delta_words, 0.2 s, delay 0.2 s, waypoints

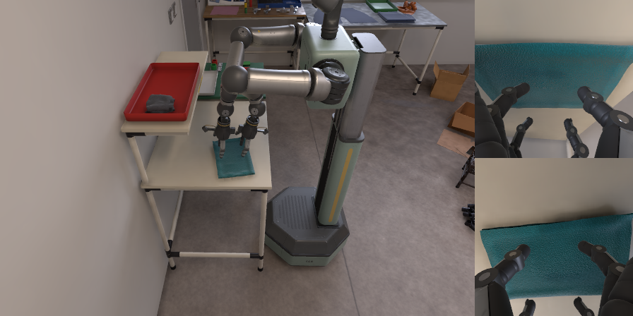R -104 972 1143, -15 99 -2, -12 0 99, 66, tips 0 -42 145, 23 103 129, 0 41 146, -23 103 129. L 3 973 1150, -29 96 -4, 9 -1 -100, 66, tips 0 42 145, 23 -103 129, 0 -41 147, -23 -102 129. Base. Camera 1039, -2 67 74, 100 2 0

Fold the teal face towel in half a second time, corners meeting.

R near 1 cw 1 open 1t500500500i500500500m500500500r500500500 L down 1 away 6 tipaway 0 open 1t500500500i500501500m500500500r500500500 B500500500
